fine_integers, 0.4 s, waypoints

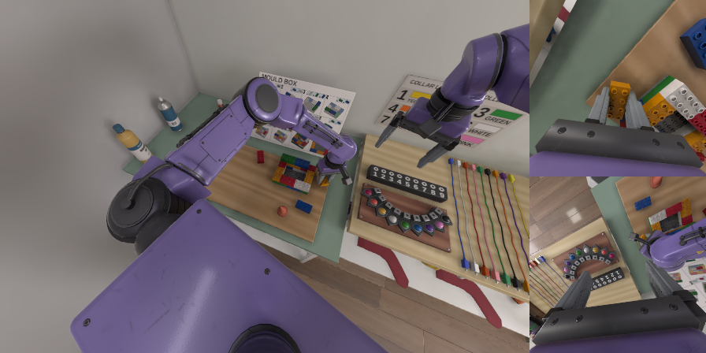R 538 -56 354, 0 0 -100, 0 100 0, 94. L 558 74 46, 0 0 -100, -72 69 0, 31. Base. Head 38 59. Camera 104 42 704, 40 31 -86, 61 -79 0
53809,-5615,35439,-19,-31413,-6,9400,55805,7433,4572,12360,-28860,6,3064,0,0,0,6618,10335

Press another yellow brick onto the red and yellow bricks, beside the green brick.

53773,-5608,35461,-23,-31424,-3,9400,53791,11733,11901,9295,-30012,33,65,4,0,-3,6615,10334
